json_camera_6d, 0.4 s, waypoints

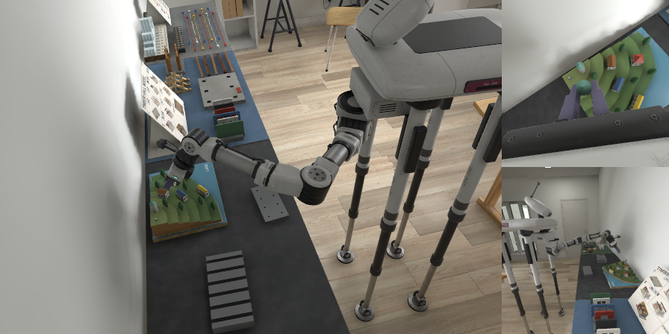R -274 53 1255, -50 57 65, 16 -68 71, 19. Base. Camera 1084, -8 -73 -68
{"arm": {"position": [-0.274, 0.053, 1.255], "rotation": [-0.852, -0.460, -0.252, 0.158, -0.684, 0.713], "gripper": 0.019}, "base": [0.000, 0.000, 0.000]}

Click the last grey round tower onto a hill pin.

{"arm": {"position": [-0.328, 0.136, 1.273], "rotation": [-0.858, -0.404, -0.317, 0.050, -0.680, 0.731], "gripper": 0.001}, "base": [0.000, 0.000, 0.000]}
